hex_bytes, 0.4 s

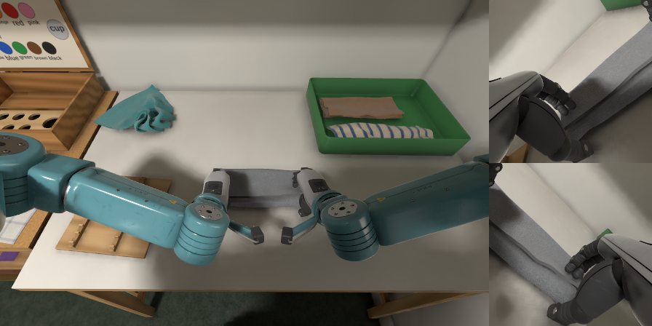R 134 494 287, -1 97 24, -4 -24 97, 53, tips 15 13 125, 21 80 125, 4 81 126. L -53 495 283, -1 97 24, 3 24 -97, 52, tips 15 -13 124, 21 -80 126, 4 -81 125. Base. Head 0 52. Camera 520, 0 78 62, 100 0 0

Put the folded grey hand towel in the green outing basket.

80183687097780B80476780B8157FF8007EB8008007ED7FF8047D58696808077FC7798027E47FF80080A7F9800800800800800800800800
